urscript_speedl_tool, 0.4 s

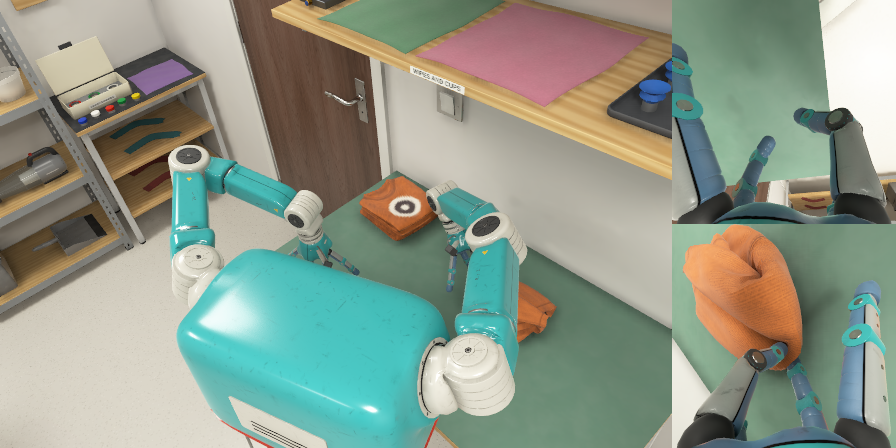R 211 1055 890, 31 81 -50, -31 58 75, 0, tips 0 -5 125, 83 0 119, 0 8 127, -83 0 119. L -177 998 908, 3 100 7, -36 7 -93, 30, tips 0 22 123, 96 0 109, 0 -22 124, -96 0 108. Base. Camera 1895, -10 68 73, 99 14 0

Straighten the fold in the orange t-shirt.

speedl(in_tool([0.003, 0.015, -0.003, 0.01, 0.02, -0.01]), a=5) # right
rq_move(255) # right
set_thumb([0.000, 0.000, 0.000]) # right
set_index([0.000, 0.000, 0.000]) # right
set_middle([0.000, 0.000, 0.000]) # right
set_ring([0.000, 0.000, 0.000]) # right
speedl(in_tool([0.000, 0.000, 0.000, 0.00, 0.00, 0.00]), a=5) # left
rq_move(194) # left
set_thumb([0.000, 0.000, 0.000]) # left
set_index([0.000, 0.000, 0.000]) # left
set_middle([0.000, 0.000, 0.000]) # left
set_ring([0.000, 0.000, 0.000]) # left
set_base([0.000, 0.000, 0.000])
